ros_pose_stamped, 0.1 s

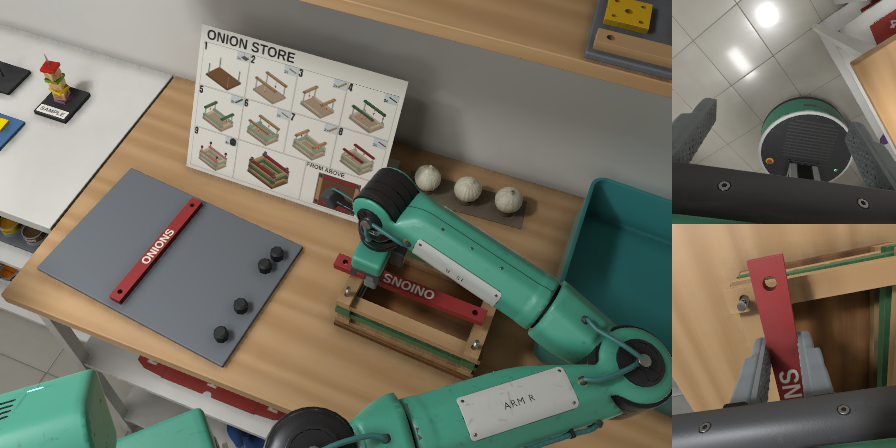R 355 -480 150, 4 -2 -100, 66 -75 4, 23. L 645 251 212, 0 0 -100, 0 -100 0, 110. Base. Camera -114 -180 1060, 52 -25 -81, -40 -91 2
right_pose: {position: {x: 0.3550, y: -0.4805, z: 0.1502}, orientation: {x: 0.936, y: 0.351, z: 0.015, w: 0.017}}
right_gripper: {position: 0.0230}
left_pose: {position: {x: 0.6453, y: 0.2509, z: 0.2116}, orientation: {x: -1.000, y: 0.000, z: 0.001, w: 0.001}}
left_gripper: {position: 0.1100}
base: {forward: 0.0000, left: 0.0000, turn_left: 0.000}

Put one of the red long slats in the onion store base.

right_pose: {position: {x: 0.3521, y: -0.4799, z: 0.1495}, orientation: {x: 0.936, y: 0.351, z: 0.014, w: 0.016}}
right_gripper: {position: 0.0000}
left_pose: {position: {x: 0.6458, y: 0.2509, z: 0.2113}, orientation: {x: -1.000, y: 0.000, z: 0.000, w: 0.000}}
base: {forward: 0.0000, left: -0.0002, turn_left: 0.000}
